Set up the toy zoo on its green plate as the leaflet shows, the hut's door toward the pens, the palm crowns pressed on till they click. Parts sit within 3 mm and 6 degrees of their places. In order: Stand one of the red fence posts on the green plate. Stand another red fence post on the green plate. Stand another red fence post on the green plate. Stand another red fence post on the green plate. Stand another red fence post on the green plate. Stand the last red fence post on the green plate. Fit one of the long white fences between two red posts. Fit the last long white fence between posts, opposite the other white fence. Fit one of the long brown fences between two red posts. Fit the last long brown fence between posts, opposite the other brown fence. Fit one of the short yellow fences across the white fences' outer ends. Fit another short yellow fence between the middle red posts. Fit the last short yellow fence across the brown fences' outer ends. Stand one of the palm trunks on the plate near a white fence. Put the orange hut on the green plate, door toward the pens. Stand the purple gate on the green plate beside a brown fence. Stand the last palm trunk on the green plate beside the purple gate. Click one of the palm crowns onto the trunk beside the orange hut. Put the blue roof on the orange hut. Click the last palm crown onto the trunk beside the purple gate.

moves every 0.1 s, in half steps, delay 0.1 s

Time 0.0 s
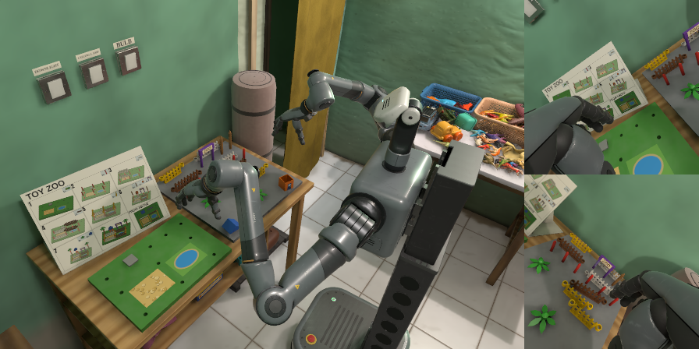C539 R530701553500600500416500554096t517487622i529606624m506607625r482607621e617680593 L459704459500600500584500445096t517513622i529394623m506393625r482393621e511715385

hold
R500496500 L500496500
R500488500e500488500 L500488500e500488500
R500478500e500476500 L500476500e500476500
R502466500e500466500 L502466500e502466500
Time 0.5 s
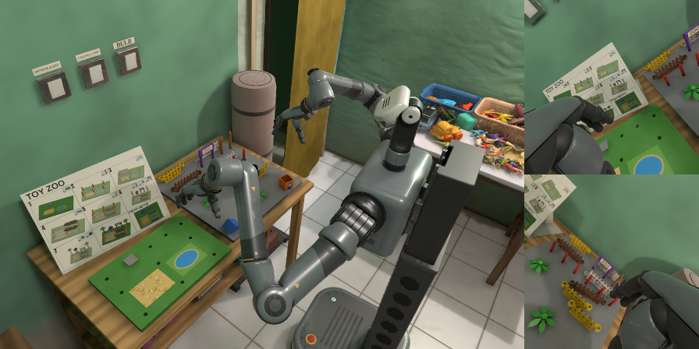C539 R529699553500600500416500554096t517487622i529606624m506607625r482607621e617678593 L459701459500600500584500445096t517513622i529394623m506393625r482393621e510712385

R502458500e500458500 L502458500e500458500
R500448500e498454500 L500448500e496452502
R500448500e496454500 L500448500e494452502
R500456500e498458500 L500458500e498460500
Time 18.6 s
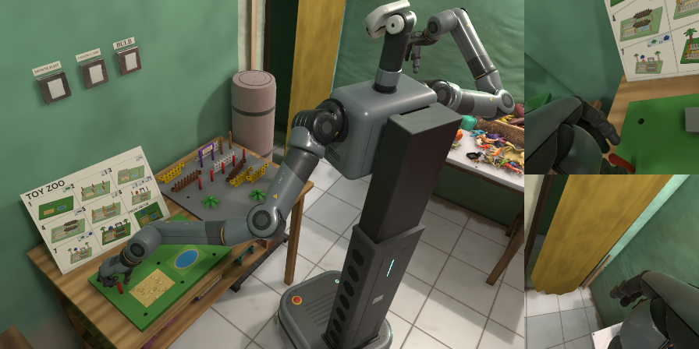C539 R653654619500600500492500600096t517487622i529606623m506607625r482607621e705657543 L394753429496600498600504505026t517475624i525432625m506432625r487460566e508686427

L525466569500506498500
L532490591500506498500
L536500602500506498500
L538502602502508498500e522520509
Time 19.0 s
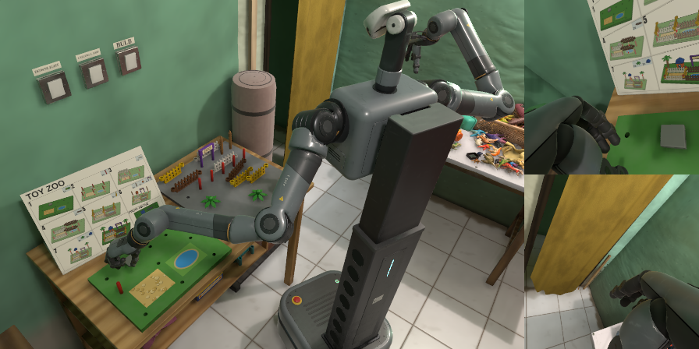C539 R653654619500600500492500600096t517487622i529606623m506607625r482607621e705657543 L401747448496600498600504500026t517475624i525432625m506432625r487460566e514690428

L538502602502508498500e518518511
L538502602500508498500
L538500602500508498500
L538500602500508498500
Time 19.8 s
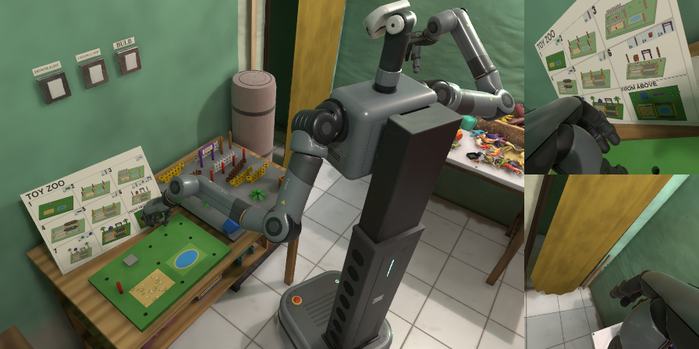C539 R653654619500600500492500600096t517487622i529606623m506607625r482607621e705657543 L417747490497600500599503489026t517475624i525432625m506432625r487460566e518699438

L538500602500508498500
L538500602500508498500
L538500602500506498500e488516542
L538500602500506498500
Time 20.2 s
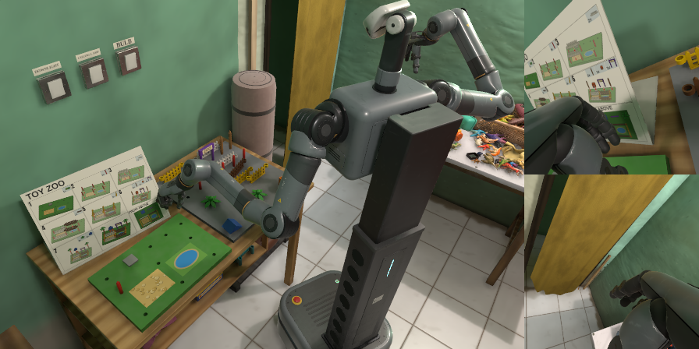C539 R653654619500600500492500600096t517487622i529606623m506607625r482607621e705657543 L426747512498600500599502484026t517475624i525432625m506432625r487460566e516704447

L538500600502508500500
L536500600502508500500
L536500600500508498500
L538500600500508498500
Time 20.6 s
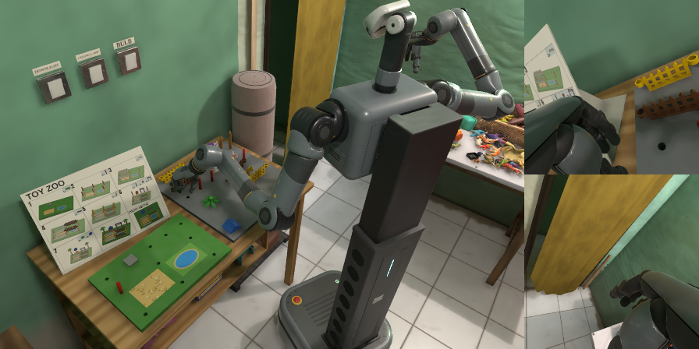C539 R653654619500600500492500600096t517487622i529606623m506607625r482607621e705657543 L434747534498600500598502478026t517475624i525432625m506432625r487460566e514707459

L534500594500508500500
L530500583500506500500
L522506557
L511512530502502500500
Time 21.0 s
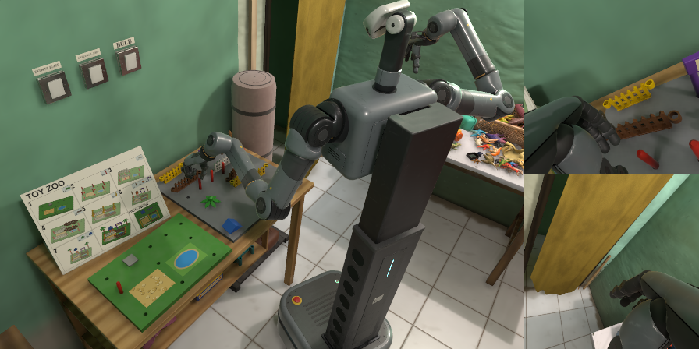C539 R653654619500600500492500600096t517487622i529606623m506607625r482607621e705657543 L442747553499600500596501474026t517475624i525432625m506432625r487460566e512709471

L506510510
L502502502
hold
hold
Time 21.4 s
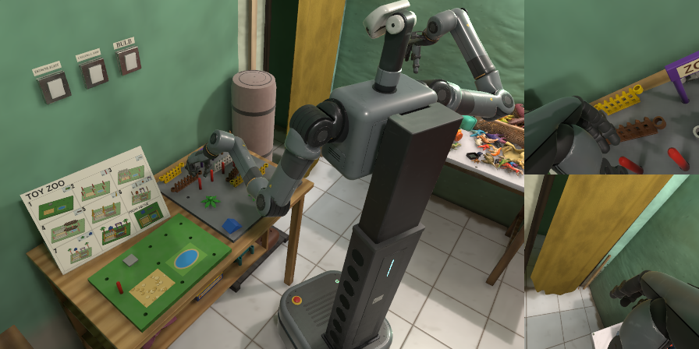C539 R653654619500600500492500600096t517487622i529606623m506607625r482607621e705657543 L443748555499600501596501473026t517475624i525432625m506432625r487460566e513709471

L498508502500500498500t500497500i500502500m500503500
L496516502t500496499i500501500m500503499e492498500
L496526502t500498500i500502500
L498532500t500497499m500502499
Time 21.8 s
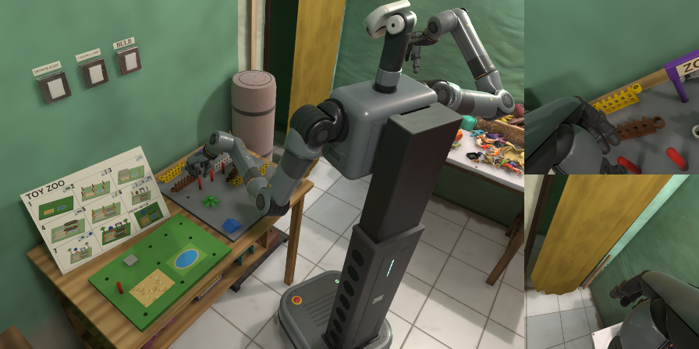C539 R653654619500600500492500600096t517487622i529606623m506607625r482607621e705657543 L442752556500600501596500473021t517472623i525434625m506434624r487460566e512709472

L500530500t501493499i500503499m500503499r500500498
L500520500t500501500i500501500m500500501r500500501
L500510500m500499501r500500501
Li500499501
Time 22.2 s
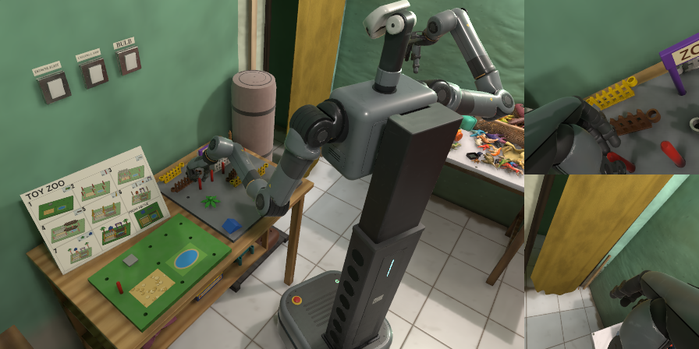C539 R653654619500600500492500600096t517487622i529606623m506607625r482607621e705657543 L442756556500600501596500473017t517469623i525435624m506436624r487460566e513709472

hold
hold
Lt500496501i499506500m500505500
hold
Lt500495500i499507500m500506500
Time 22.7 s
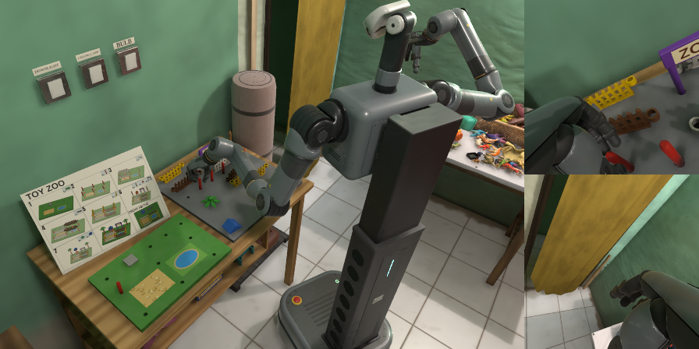C539 R653654619500600500492500600096t517487622i529606623m506607625r482607621e705657543 L442756556500600501596500473017t517471624i525437625m506437625r487460567e513709472

Lt500494500i499507500m500506500
Lt500494500i499507500m500506500
Lt500495500i499506500m500506500
Lt500497499i500503499m500502499
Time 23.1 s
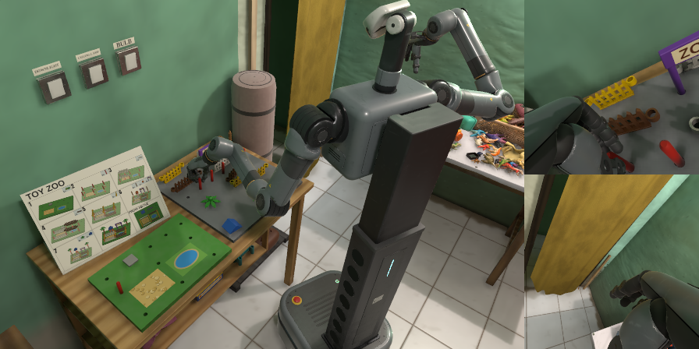C539 R653654619500600500492500600096t517487622i529606623m506607625r482607621e705657543 L442756556500600501596500473004t517466625i524446626m506444626r487460567e513709472

Lt501491496i500504497m500504497r500500498
Lt501486495i500506497m500506496r500500497
Lt501487496i500504497m500505497
Lt501491498i500503499m500504498r500500497
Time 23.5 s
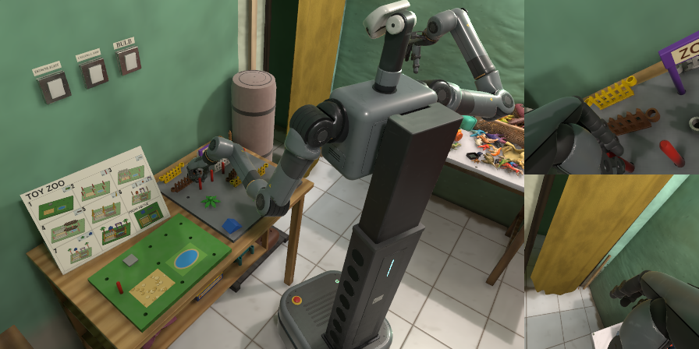C539 R653654619500600500492500600096t517487622i529606623m506607625r482607621e705657543 L442757556500600501596500473002t517464623i524447625m506444625r487460565e513709472

Lm500505498r500500497
Li500504498r500500497
Lr500500497
hold
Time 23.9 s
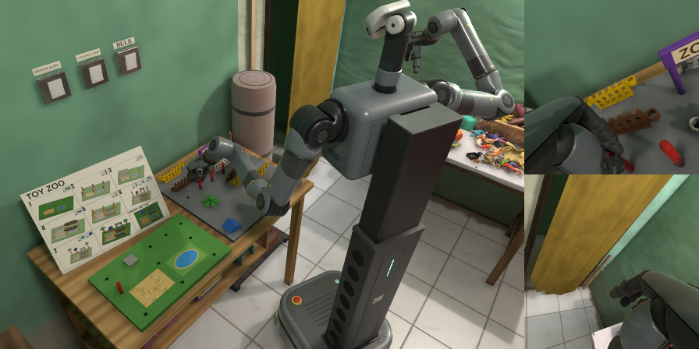C539 R653654619500600500492500600096t517487622i529606623m506607625r482607621e705657543 L442756556500600501596500473002t517464624i524447625m506443625r487460561e513709472

L500492500t500492497i500503499r500499497
L500480500
L499466488
L495454470500498500500m500506497r500499499
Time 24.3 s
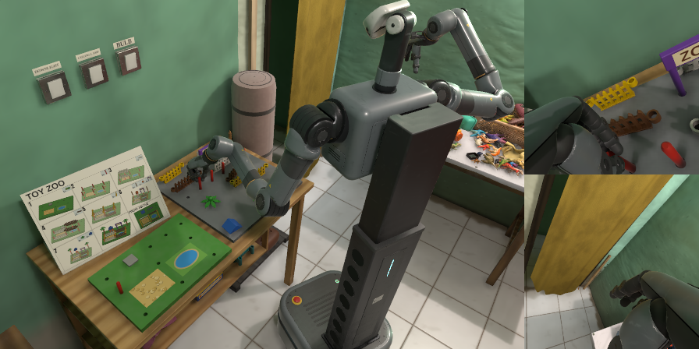C539 R653654619500600500492500600096t517487622i529606623m506607625r482607621e705657543 L442754556500600501596500473002t517463623i524447624m506443625r487459558e512709471

L491460442500494500500
L486480413500492500500
L485496395498490500500t500491497i500504499r500499499
L483502391498490500500t500490497m500507497e521488429
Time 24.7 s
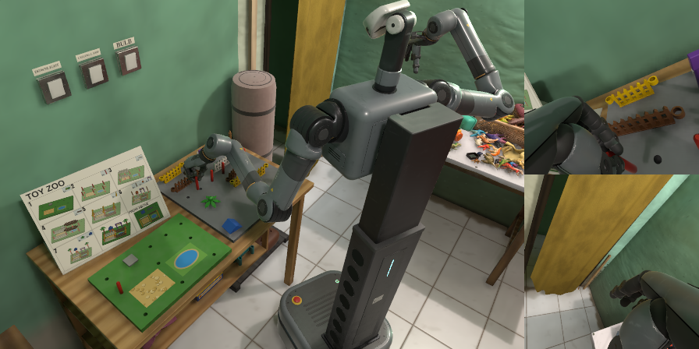C539 R653654619500600500492500600096t517487622i529606623m506607625r482607621e705657543 L439747541500600501597501478002t517463623i524447624m506443625r487458557e516708460

L483502393500490500500i500505498
L485500393500490500500
L485500393498490500500i500504498
L483500393498490500500t501488496m500508496
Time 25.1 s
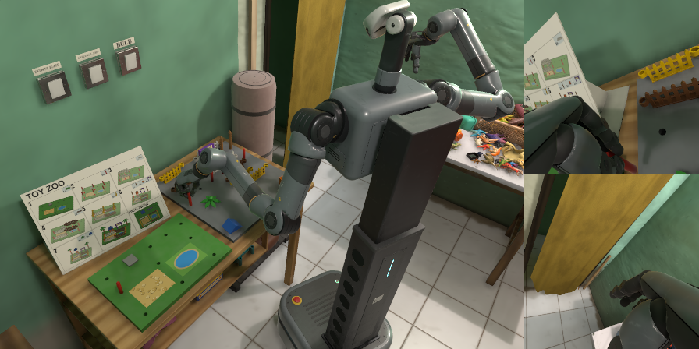C539 R653654619500600500492500600096t517487622i529606623m506607625r482607621e705657543 L435747517499600500599501485001t517464623i524447624m506444625r486457556e521705445

L483500393498490500500
L483502393500490500500e524476447
L483502393500490500500e524474451
L483500393498490502500e524474457
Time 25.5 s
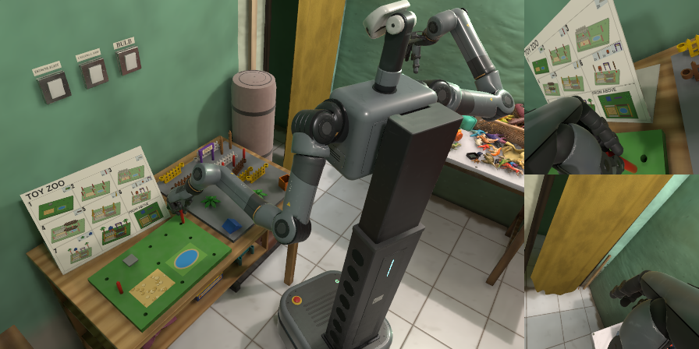C539 R653654619500600500492500600096t517487622i529606623m506607625r482607621e705657543 L431747494499600500600501493001t517463623i524447624m506444625r486457556e527699434

L485500393498490502500
L485500393498490500500
L483500393500490500500
L483500393500490500500
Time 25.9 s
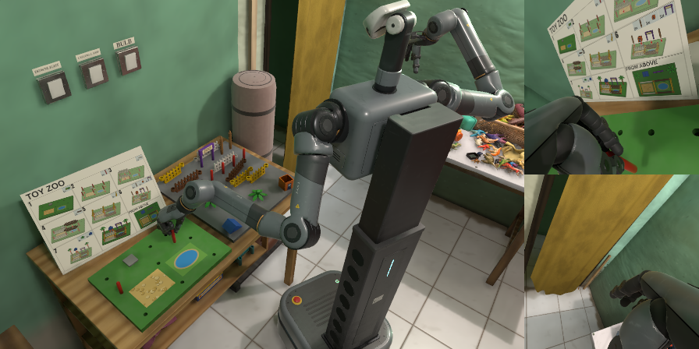C539 R653654619500600500492500600096t517487622i529606623m506607625r482607621e705657543 L427747467499600499600501501001t517463623i524447624m506444625r486457556e531694426

L485502391500490500500
L483500393498490502500
L483500393498490502500e503472474
L483500393500490502500
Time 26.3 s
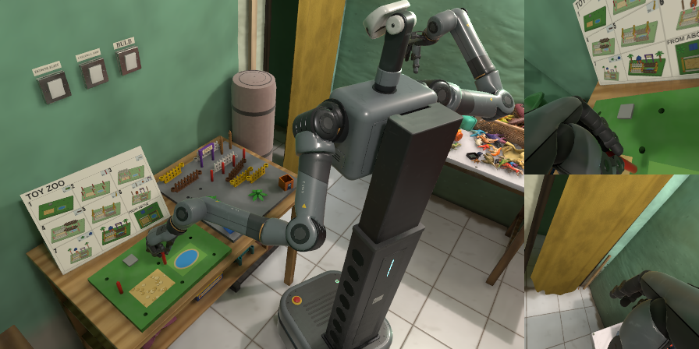C539 R653654619500600500492500600096t517487622i529606623m506607625r482607621e705657543 L423748444498600498600502508001t517463623i524447624m506444625r486457556e533688421

L483500391500490502500
L485500393498490500500
L484498397498490500500
L486500405500490502500
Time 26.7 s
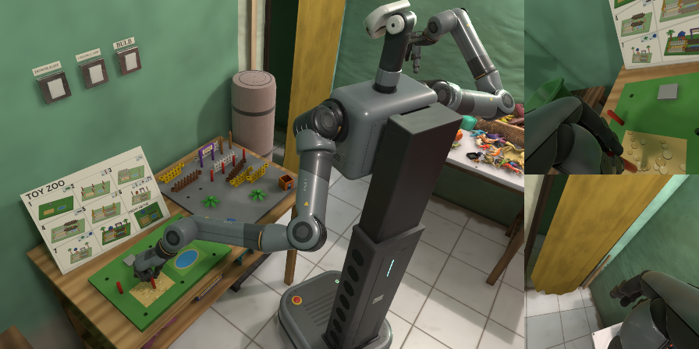C539 R653654619500600500492500600096t517487622i529606623m506607625r482607621e705657543 L419748421498600498599502515001t517463623i524447624m506444625r486457556e531683416

L487502425500492502500
L492508454
L497508478498498500500
hold
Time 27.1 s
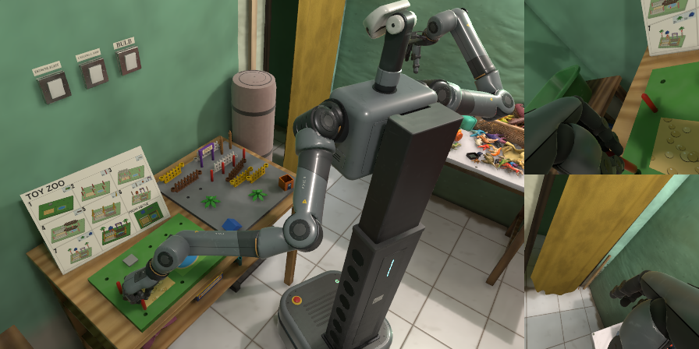C539 R653654618500600500492500600096t517487622i529606623m506607625r482607621e705657543 L417749409498600498598502519001t517463623i524447624m506444625r486457556e529681415

L500500500
hold
hold
L500510504
L500516506498500502500
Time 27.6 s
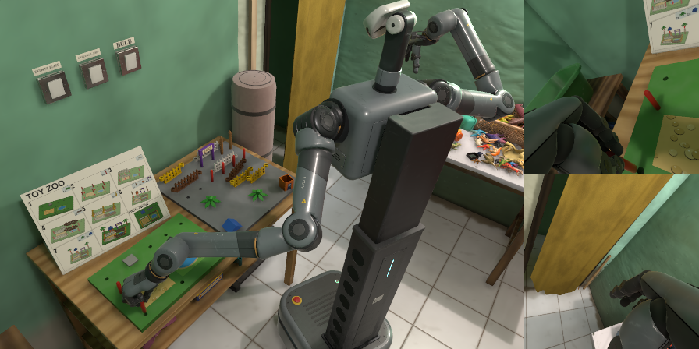C539 R653654619500600500492500600096t517487622i529606623m506607625r482607621e705657543 L417749409498600497598503519001t517463623i524447624m506444625r486457556e529682416

L500520504
L500520502
L500520500498500500500
L500518500
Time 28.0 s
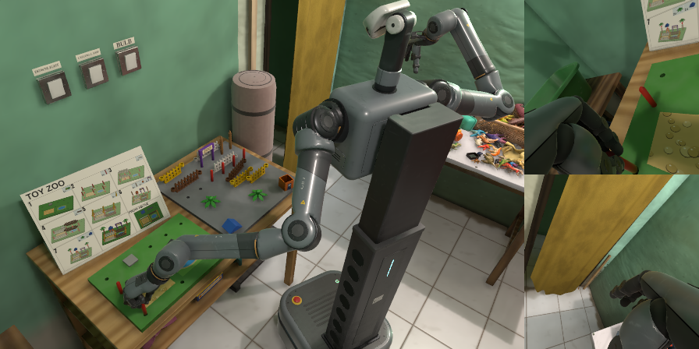C539 R653654619500600500492500600096t517487622i529606623m506607625r482607621e705657543 L417754410497600496598503519001t517463623i524447624m506444625r486457556e528684418

L500516500
L500514500
hold
hold
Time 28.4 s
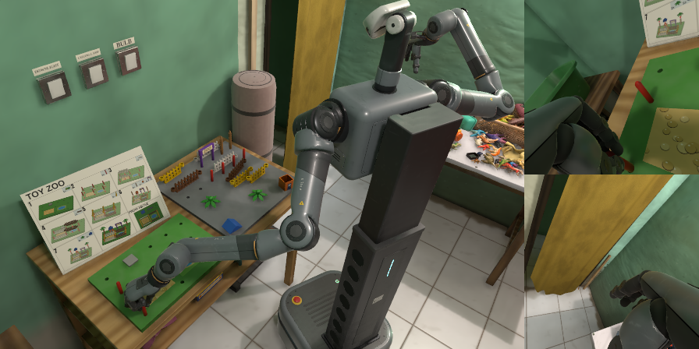C539 R653654619500600500492500600096t517487622i529606623m506607625r482607621e705657543 L417757410497600496598504519001t517463623i524447624m506444625r486457556e528685419

hold
Lt500492497i500502499m500507496
Lt500497499i500501500m500502499
Lt500501500i500499500m500499500
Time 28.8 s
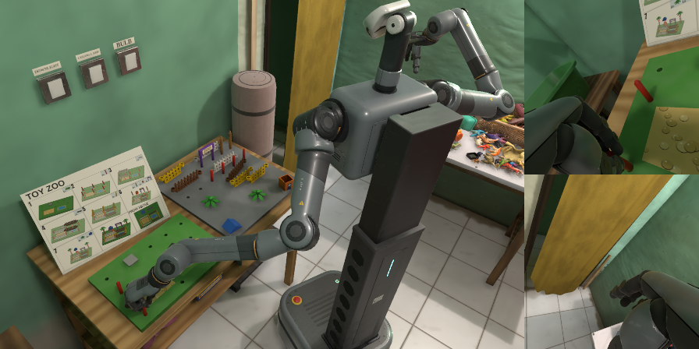C539 R653654619500600500492500600096t517487622i529606623m506607625r482607621e705657543 L417757410497600496598504519002t517464623i524447624m506443624r486457556e528686419

Lt500501500i500499500m500499500
Lt500502500i500498500m500498500
Lt500502500i500497500m500498500
Lt500506500i501492500m500494500r500501502
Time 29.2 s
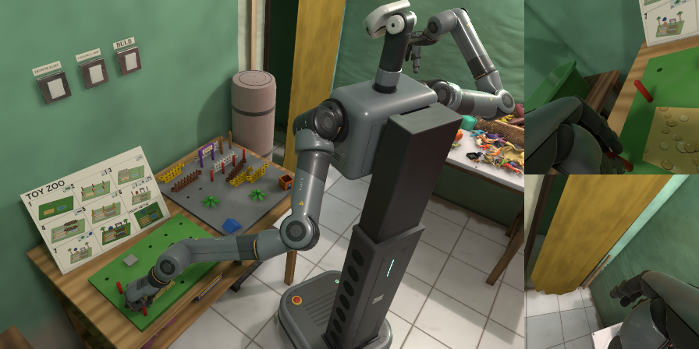C539 R653654619500600500492500600096t517487622i529606623m506607625r482607621e705657543 L417757410497600496598504519008t517466623i524444624m506440625r486457556e528685419

Lt500509500i501488500m500491500r500501505
Lt500507500r500503506
Lr500502506
Lr500501505
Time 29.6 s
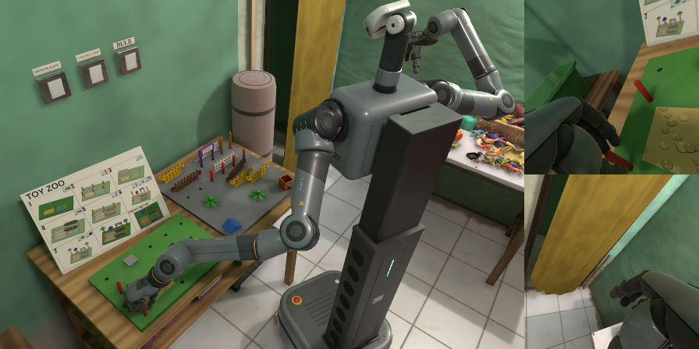C539 R653654619500600500492500600096t517487622i529606623m506607625r482607621e705657543 L417757410497600496598504519025t517474623i525433624m506432625r487460563e528685419

Lr500500504
L500498500i500499500
L500488500
L502474502
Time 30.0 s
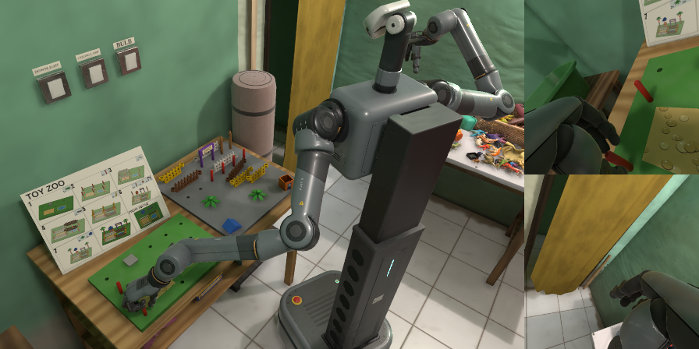C539 R653654619500600500492500600096t517487622i529606623m506607625r482607621e705657543 L417756410497600496598504519026t517474623i525432624m506432625r487460566e528685418

L503456516500502500500
L507446534500504500500
L513462565500506500500
L520486589502510498500e520506503
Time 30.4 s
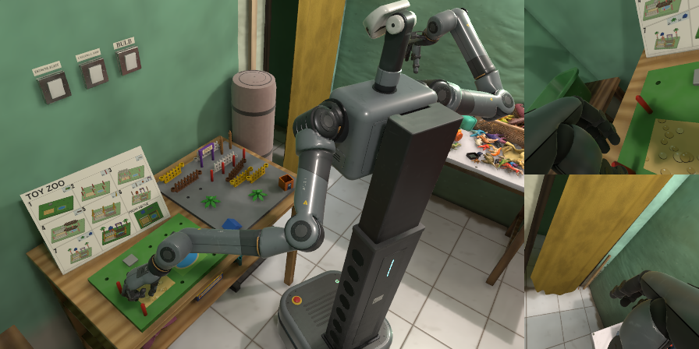C539 R653654618500600500492500600096t517487622i529606623m506607625r482607621e705657543 L419747417497600496598504517026t517474623i525432624m506432625r487460567e532683417

L522500601502512498500e516512509
L522502601500510498500e513518513
L522502603502510500500
L522502601502512500500
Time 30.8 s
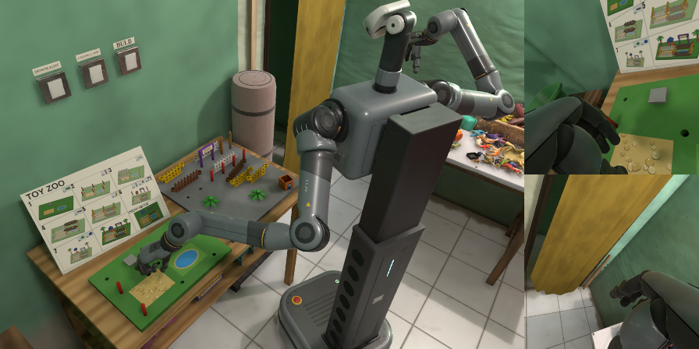C539 R653654619500600500492500600096t517487622i529606623m506607625r482607621e705657543 L424747440497600497600503509026t517474623i525432624m506432625r487460567e535687419

L522500601502512498500
L522500601500510498500
L522500603500510498500
L522502601502510498500
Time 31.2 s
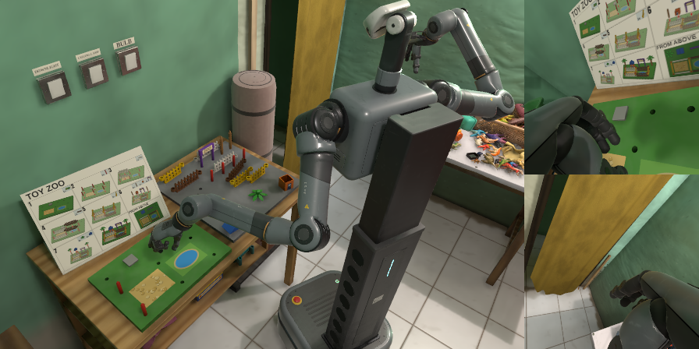C539 R653654619500600500492500600096t517487622i529606623m506607625r482607621e705657543 L429746462497600497600503501026t517474623i525432624m506432625r487460567e535693424

L522502601502512498500
L522500601500512500500e483520523
L522500601500510500500
L522500601502510498500
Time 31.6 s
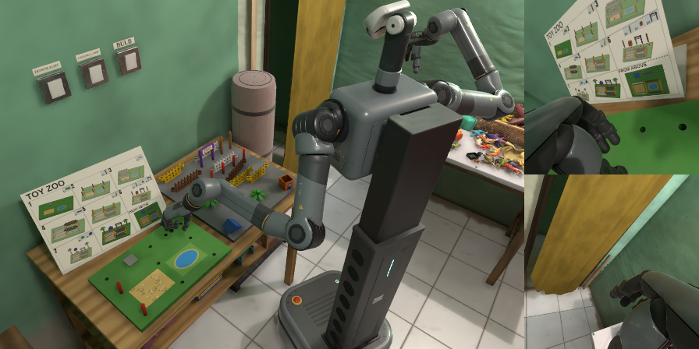C539 R653654619500600500492500600096t517487622i529606623m506607625r482607621e705657543 L435746487498600498600502492026t517474623i525432624m506432625r487460567e532698430

L522500601502512498500
L520500601500512500500
L522500601500510500500
L522500599502510498500
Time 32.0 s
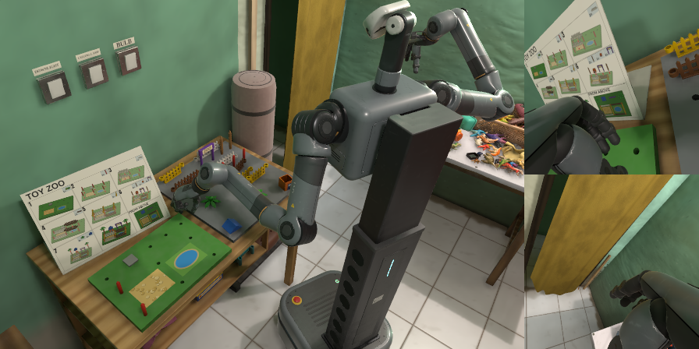C539 R653654619500600500492500600096t517487622i529606623m506607625r482607621e705657543 L439746506498600499599502485026t517474623i525432624m506432625r487460567e528703440

L522500601502512498500
L522500601502512500500e470516549
L522500601500510500500e472514551
L522500601500510498500
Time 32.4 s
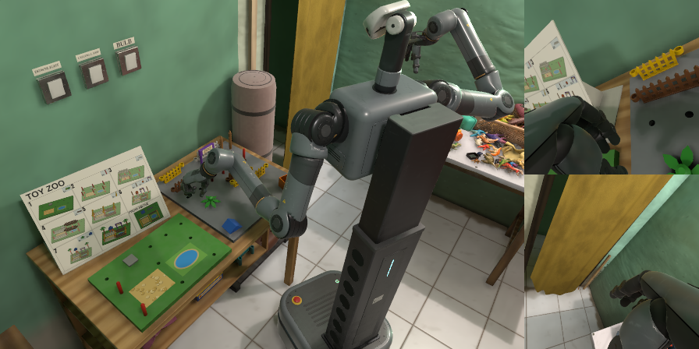C539 R653654619500600500492500600096t517487622i529606623m506607625r482607621e705657543 L444746528498600499597501477026t517474623i525432624m506432625r487460567e522707451

L522500601502510498500
L522500601502512500500
L522498601502512500500
L522498599502510500500
